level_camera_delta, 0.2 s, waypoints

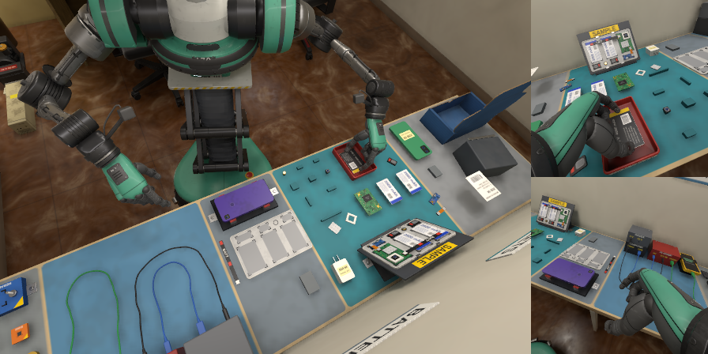R -223 632 300, 38 91 19, 44 0 -90, 45, tips 15 6 125, 15 89 126, 6 43 74, -10 40 66, -21 39 60. L 336 734 477, -37 91 -21, -46 1 89, 42, tips 16 -8 125, 15 -86 126, 6 -44 67, -10 -42 59, -21 -41 53. Base. Camera 754, 5 88 48, 100 -6 0

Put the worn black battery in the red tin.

R500500500t500499500i500500500m500500500l499500499 L499497501500500500508t499506500i500493500m500501507r500502506l500501503 B500500500
